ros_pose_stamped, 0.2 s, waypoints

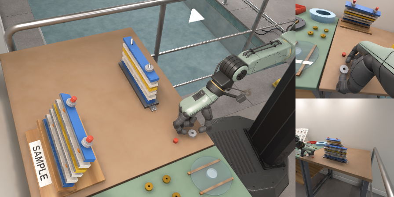R 516 197 10, 1 34 -94, 100 -3 0, 25, tips 22 26 129, 23 86 131, 8 53 90, -14 48 80. Base. Camera 852 691 812, -20 -63 -75, -97 20 9
pose: {position: {x: 0.5163, y: 0.1969, z: 0.0098}, orientation: {x: -0.708, y: -0.685, z: -0.123, w: 0.122}}
gripper: {position: 0.0248}
thumb: {thumb_x: 0.0224, thumb_y: 0.0257, thumb_z: 0.1289}
index: {index_x: 0.0225, index_y: 0.0865, index_z: 0.1307}
middle: {middle_x: 0.0082, middle_y: 0.0527, middle_z: 0.0897}
ring: {ring_x: -0.0137, ring_y: 0.0484, ring_z: 0.0796}
base: {forward: 0.0000, left: 0.0000, turn_left: 0.000}

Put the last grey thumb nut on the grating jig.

pose: {position: {x: 0.5183, y: 0.2000, z: -0.0013}, orientation: {x: -0.708, y: -0.685, z: -0.124, w: 0.121}}
gripper: {position: 0.0251}
thumb: {thumb_x: 0.0225, thumb_y: 0.0256, thumb_z: 0.1289}
middle: {middle_x: 0.0082, middle_y: 0.0527, middle_z: 0.0898}
ring: {ring_x: -0.0137, ring_y: 0.0484, ring_z: 0.0797}
base: {forward: -0.0003, left: 0.0000, turn_left: 0.000}
